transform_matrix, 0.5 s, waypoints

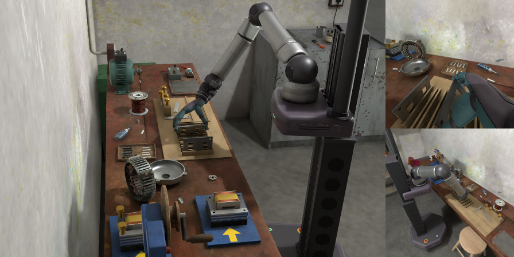R 466 -107 79, -11 60 -79, 96 27 7, 96, tips 15 -17 120, 20 115 119, 4 112 121, -13 111 119, -28 108 100. Base. Camera 387 1650 994, 4 -89 -46, -100 -5 2
matrix: -0.253 0.961 -0.108 0.466 0.752 0.266 0.603 -0.107 0.608 0.071 -0.790 0.079; gripper: 0.096; thumb: 0.015 -0.017 0.120; index: 0.020 0.115 0.119; middle: 0.004 0.112 0.121; ring: -0.013 0.111 0.119; little: -0.028 0.108 0.100
base: 0.000 0.000 0.000

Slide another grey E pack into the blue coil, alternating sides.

matrix: -0.286 0.957 -0.041 0.464 0.926 0.287 0.246 -0.095 0.248 0.033 -0.968 0.057; thumb: 0.015 -0.010 0.122; index: 0.022 0.105 0.123; middle: 0.004 0.111 0.121; ring: -0.014 0.107 0.121; little: -0.028 0.108 0.099
